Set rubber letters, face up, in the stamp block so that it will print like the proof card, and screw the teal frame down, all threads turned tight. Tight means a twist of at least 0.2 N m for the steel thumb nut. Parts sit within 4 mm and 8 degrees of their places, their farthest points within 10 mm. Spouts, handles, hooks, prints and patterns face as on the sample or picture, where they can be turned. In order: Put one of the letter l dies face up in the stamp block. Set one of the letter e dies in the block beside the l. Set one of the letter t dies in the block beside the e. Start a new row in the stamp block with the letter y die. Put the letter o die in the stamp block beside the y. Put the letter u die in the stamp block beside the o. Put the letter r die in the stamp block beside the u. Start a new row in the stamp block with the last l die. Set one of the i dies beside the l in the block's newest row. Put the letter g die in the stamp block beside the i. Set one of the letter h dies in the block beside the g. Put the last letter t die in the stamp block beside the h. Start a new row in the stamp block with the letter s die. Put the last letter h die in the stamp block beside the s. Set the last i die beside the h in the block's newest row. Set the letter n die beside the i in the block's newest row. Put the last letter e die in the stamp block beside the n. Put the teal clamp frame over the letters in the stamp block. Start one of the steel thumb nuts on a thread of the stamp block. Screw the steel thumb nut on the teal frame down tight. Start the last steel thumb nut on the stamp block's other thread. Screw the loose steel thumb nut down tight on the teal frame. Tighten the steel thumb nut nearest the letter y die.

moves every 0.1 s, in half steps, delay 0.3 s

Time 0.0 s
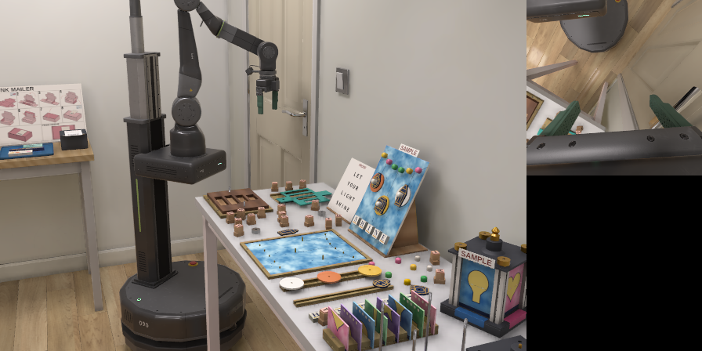C515 R504597830500600500547500588110e427488837

hold
B500498501
B499492504
B497483509
B495474513
B495466516
B494459520
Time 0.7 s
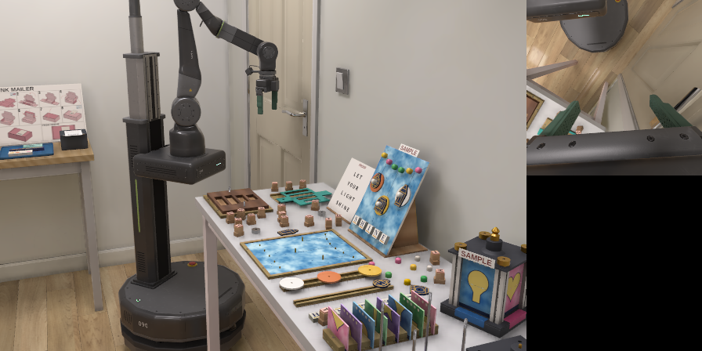C515 R503597829500600500546500589110e425488834

R499500498 B493453524
B492447527
B492442529
B491438531
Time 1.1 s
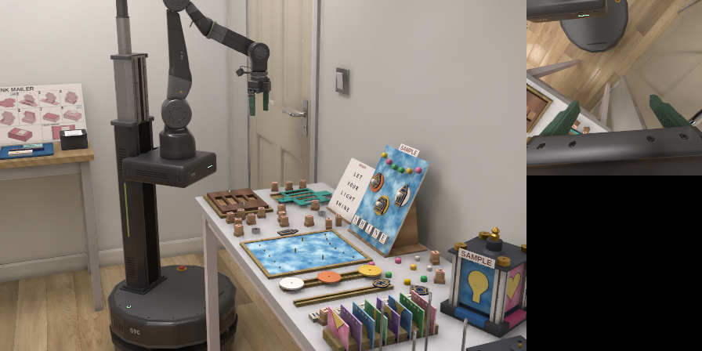C515 R491597819500600500540500592110e415488821

B491435533
B491433534
B491431534
B490431534
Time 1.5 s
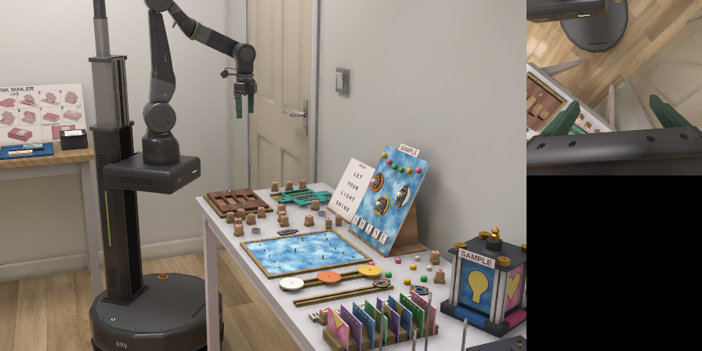C515 R477597804500600500531500595110e401488799

B490432534
B491435534
B492438532
B492441529
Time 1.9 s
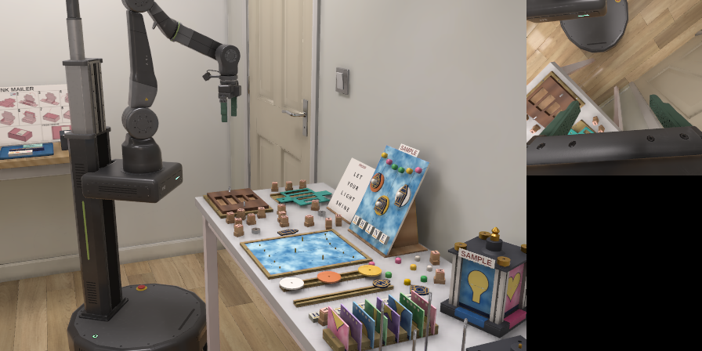C515 R463597786500600500520500598110e389488774

B492446527
B493452524
B494459521
B495466517
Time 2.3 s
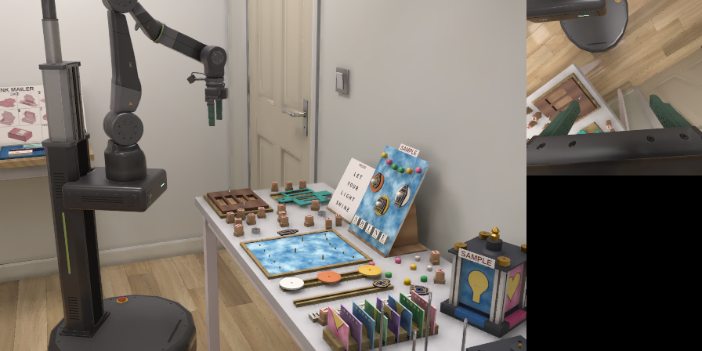C515 R453597770500600500512500599110e380488750

B496474514
B497482509
B498490505
B500495502
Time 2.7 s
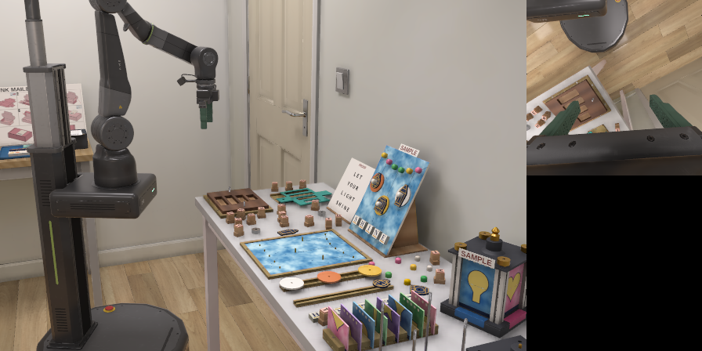C515 R449597761500600500507500600110e376488736

B502494503
B505487506
B509479510
B512471514
